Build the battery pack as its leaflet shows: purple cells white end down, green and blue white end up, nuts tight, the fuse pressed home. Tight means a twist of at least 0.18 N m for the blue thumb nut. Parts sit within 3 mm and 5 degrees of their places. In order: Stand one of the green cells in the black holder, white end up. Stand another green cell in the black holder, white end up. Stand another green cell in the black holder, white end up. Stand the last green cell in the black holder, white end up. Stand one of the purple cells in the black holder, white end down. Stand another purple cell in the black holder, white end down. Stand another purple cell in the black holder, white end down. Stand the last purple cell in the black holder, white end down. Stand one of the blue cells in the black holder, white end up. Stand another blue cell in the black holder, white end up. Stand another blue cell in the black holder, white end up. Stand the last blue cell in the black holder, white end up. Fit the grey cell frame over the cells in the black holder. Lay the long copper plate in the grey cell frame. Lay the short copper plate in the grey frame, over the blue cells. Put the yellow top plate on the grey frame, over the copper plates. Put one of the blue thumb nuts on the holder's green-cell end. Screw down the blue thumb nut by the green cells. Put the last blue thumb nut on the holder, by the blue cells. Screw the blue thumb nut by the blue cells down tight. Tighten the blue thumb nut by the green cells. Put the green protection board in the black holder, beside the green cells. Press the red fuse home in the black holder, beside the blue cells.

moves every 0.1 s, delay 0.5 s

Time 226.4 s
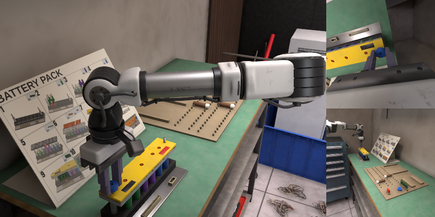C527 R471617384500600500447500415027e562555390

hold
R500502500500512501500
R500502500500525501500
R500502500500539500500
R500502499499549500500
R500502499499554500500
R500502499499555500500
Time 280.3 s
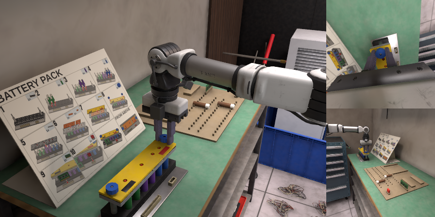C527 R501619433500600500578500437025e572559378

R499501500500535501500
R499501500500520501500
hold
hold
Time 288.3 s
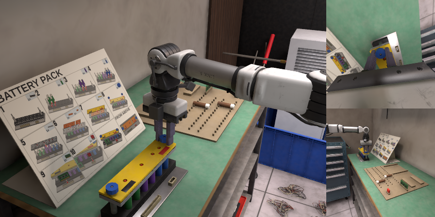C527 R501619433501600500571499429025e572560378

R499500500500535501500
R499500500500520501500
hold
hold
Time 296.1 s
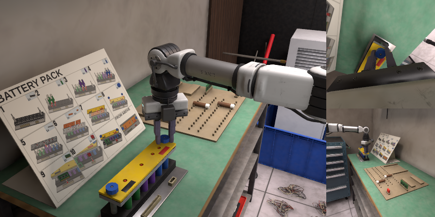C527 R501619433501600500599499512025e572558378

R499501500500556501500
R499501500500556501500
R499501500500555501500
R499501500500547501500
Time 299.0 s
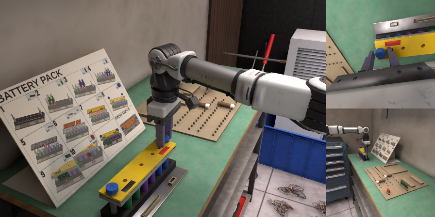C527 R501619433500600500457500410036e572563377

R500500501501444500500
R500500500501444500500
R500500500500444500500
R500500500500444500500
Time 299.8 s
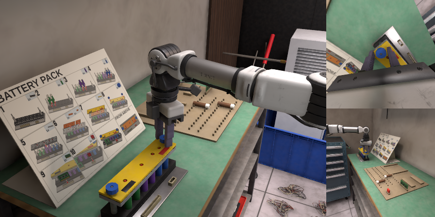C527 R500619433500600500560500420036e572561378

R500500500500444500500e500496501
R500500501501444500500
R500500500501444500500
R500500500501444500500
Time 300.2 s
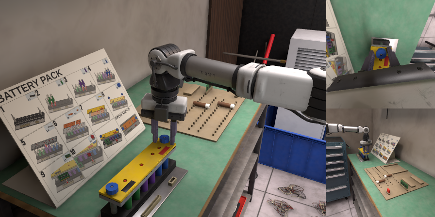C527 R500619433500600500599500487036e573558378

R500500500500444500500
R500500500501444500500
R500500500501444500500
R500500500500443500500
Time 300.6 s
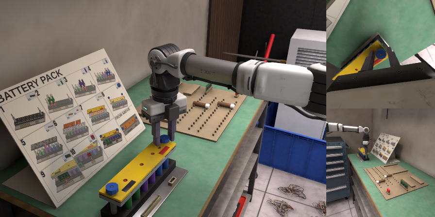C527 R500619433500600500578500562036e573556378

R500500500500443500500
R500499501501444500500
R500500500501444500500e501494501
R500500500501444500500
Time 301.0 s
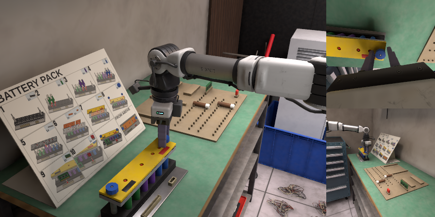C527 R500619433500600500510500600036e573553379

R500500500500444500500
R500500500500444499500
R500500501501444500500
R499499500501447500500
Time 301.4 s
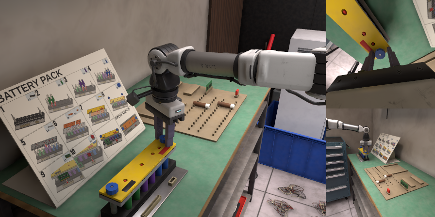C527 R500619433500600500435500576036e573549380

R500500500501456500500
R500500500500470500500
R500500500500485500500
R500500500
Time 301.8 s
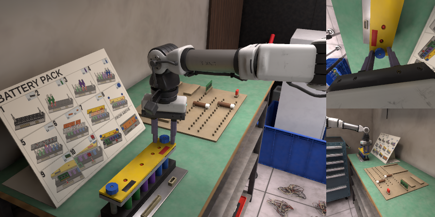C527 R500619433500600500400500506036e573545381

hold
R500500500500500500481
hold
hold
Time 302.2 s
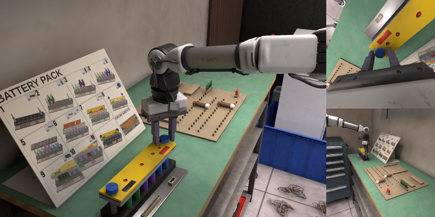C527 R500619433500600500412500453036e574541383

hold
hold
hold
hold
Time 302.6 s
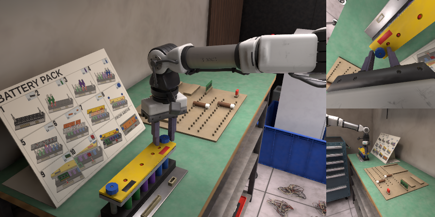C527 R500619433500600500413500452035e574541383

hold
R500500499500512500500
R500500499500526500500
R499500499499541500500
R499500499499551500500
R499500499499556501500e499514495
R499500499500556501500
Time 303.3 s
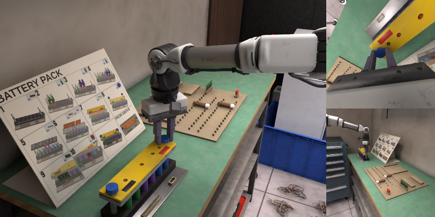C527 R500619433500600500412500453026e574541383

R498500499500556501500
R498500499500557501500
R497500499500557501500
R497500499500557501500
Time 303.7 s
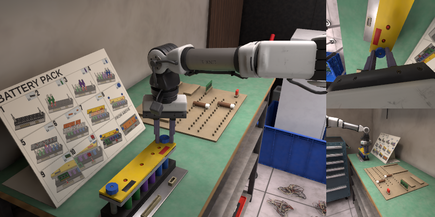C527 R501619433501600500401501511026e573544382

R498500500499557501500
R498500500499557501500
R498500500500557501500
R498500500500557501500
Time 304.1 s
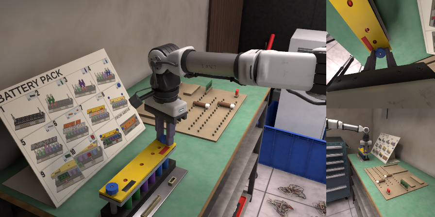C527 R501619433501600500439501579026e573549380

R498500501500557501500
R498500501500557501500
R498500501500557501500
R498500501500557501500
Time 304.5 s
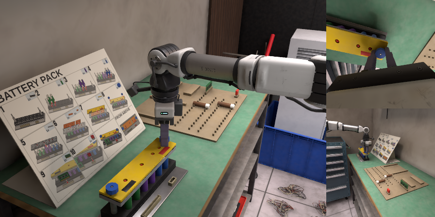C527 R501619433501600500514500599025e573553379

R498500501500557501500
R498500501500557501500
R499500501500557501500
R499500501500557501500
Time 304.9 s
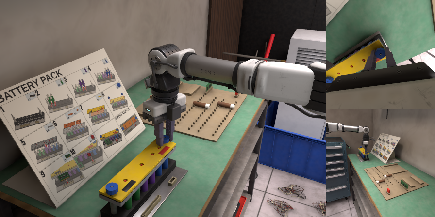C527 R501619433501600500581500559025e573556378

R499500501500558501500
R499500501500557501500
R499500501500557501500
R499500501500557501500
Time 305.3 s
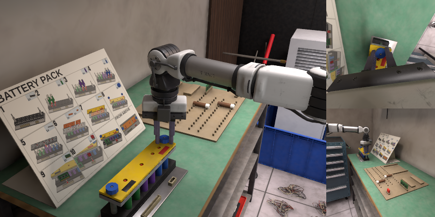C527 R501619433501600500599499483025e572558378

R499500501500557501500
R499500500500553501500
R499500500500538501500
R499500500500522501500
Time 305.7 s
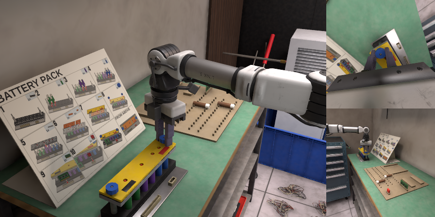C527 R501619433501600500556500417025e572560378

R499500500500513501500
R499500500500511501500
R499500500500511501500
R499500500500510500500
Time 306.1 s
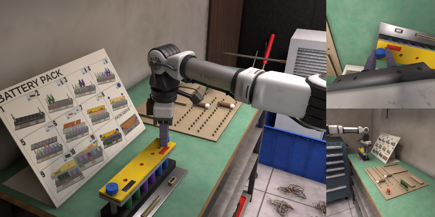C527 R500619433500600500484500401025e572562378

R499500500500506500500
hold
hold
R499500500500502501500
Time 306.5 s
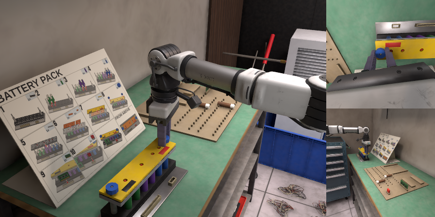C527 R500619433500600500465500406025e572562378

R499500500500504501500
R499500500500506500500
R499500500500507500500
R499500500500507500500
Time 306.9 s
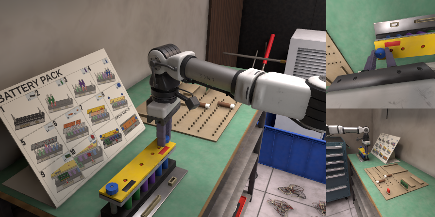C527 R500619433500600500458500409025e572563378

R499500500500505500500
R499500500500503500500
hold
hold
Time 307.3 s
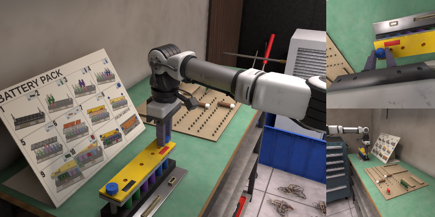C527 R500619433500600500453500412025e572563378

R499500500500500500511
hold
hold
hold
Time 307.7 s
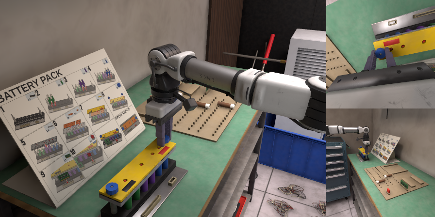C527 R500619433500600500447500415025e572563378

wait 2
R501500500500498500500
R501500500500489500500
R500500500500477500500e501502499
R500500500500463500500
R500501500500454500500
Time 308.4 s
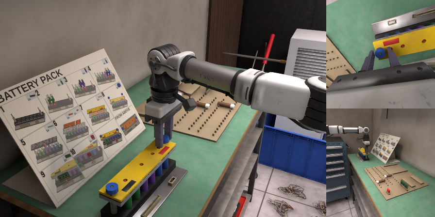C527 R500619433500600500447500415036e572563378

R500500500501450500500
R500500500501448500500
R500500500500448500500
R500500500500448500500
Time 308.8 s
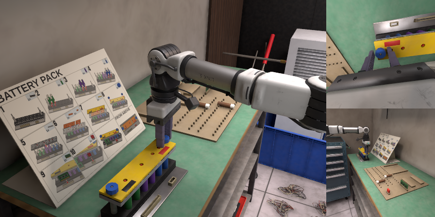C527 R500619433500600500461500408036e572563378

R500500500501448500500
R500500500501450500500
R500500500500458500500
R500500500500468500500
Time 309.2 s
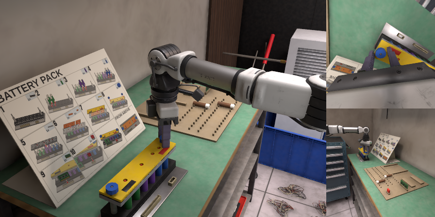C527 R500619433500600500529500404036e572562378

R500500500500482500500
R500500500500493500500
hold
R500500500500500500481
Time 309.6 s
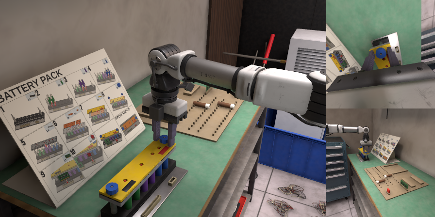C527 R500619433500600500585500448036e572560378

hold
hold
hold
hold
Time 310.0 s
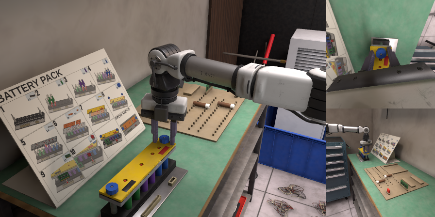C527 R500619433500600499597500476036e572559378

hold
hold
hold
R499500500500511500500
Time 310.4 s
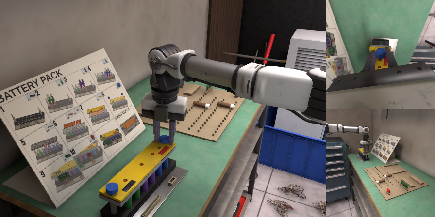C527 R501619433500600499597500476027e572559378

R499500500500523500500
R499500500500537501500
R499500500500543501500
R499500500500536500500
R499500501500525500500
R499500500500519500500
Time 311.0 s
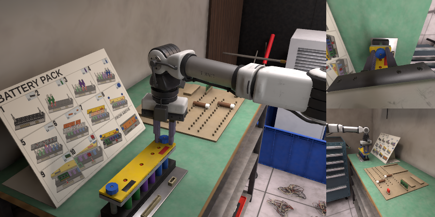C527 R501619433500600499594499467027e572559378

R499500500500518500500
R499500500500518500500
R499500500500517501500
R500500500500494500500
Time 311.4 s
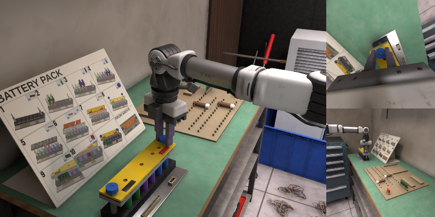C527 R501619433500600500567500426025e572560378

hold
hold
hold
hold
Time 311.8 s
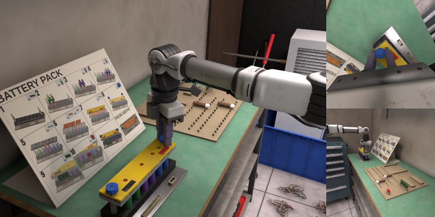C527 R501619433500600500547500412025e572561378

R500500500500501500500
R500500500500504500500
R500500500500506500500
R500500500500508500500
R500500500500508500500
R500500500500506500500
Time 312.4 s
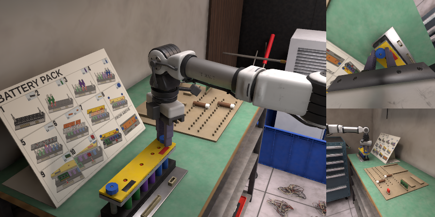C527 R501619433500600500553500415025e572560378

hold
R500500500500502500500
hold
hold
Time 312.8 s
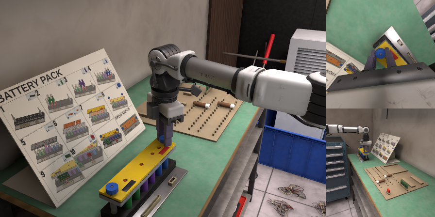C527 R501619433500600500548500412025e572561378

R500500500500501500511
hold
hold
hold
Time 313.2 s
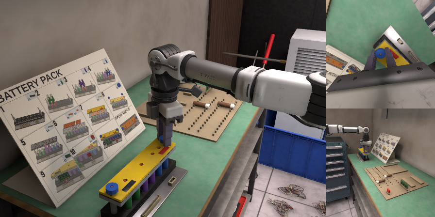C527 R501619433500600500544500410025e572561378

hold
hold
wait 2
R500499500
R500497500
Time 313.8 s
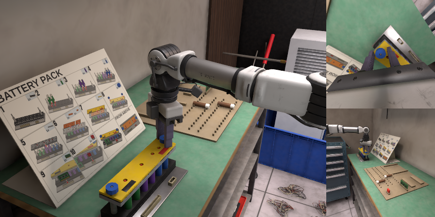C527 R501619433500600500543500410036e572561378

R500492500
R500487500500499500500
R499483498500495500500
R498483497500490500500
R496487494500480500500
R495493490500470500500
R493497486500459500500
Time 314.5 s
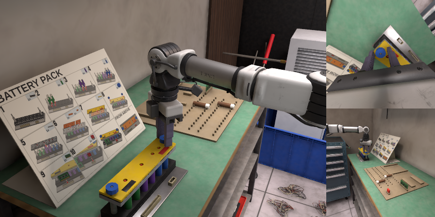C527 R501618433500600500543500410036e572560378

R491499484501452500504
R490499484501449500500
R490499483500448500500
R490499483500448500500
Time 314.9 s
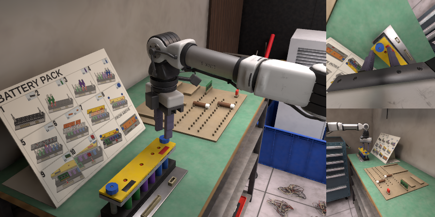C527 R500611431500600500556500417036e573556378

R490500483500447500500
R490499483500447500500
R491499483500447500500
R491499483500448500500
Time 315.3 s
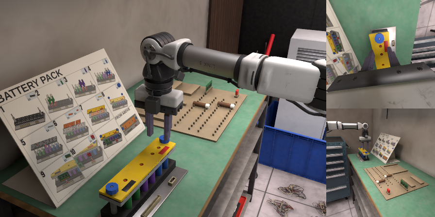C527 R496611425500600500595500467036e573554378

R490500483500448500500
R490500483500447500500
R490499483500447500500
R490499482500447500500
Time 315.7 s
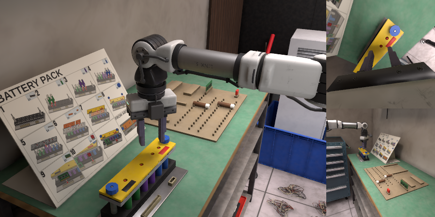C527 R492610418501600500591500541040e573552379

R490499483500448500500
R490499483500448500500
R490499483500448500500
R491499482500447500500
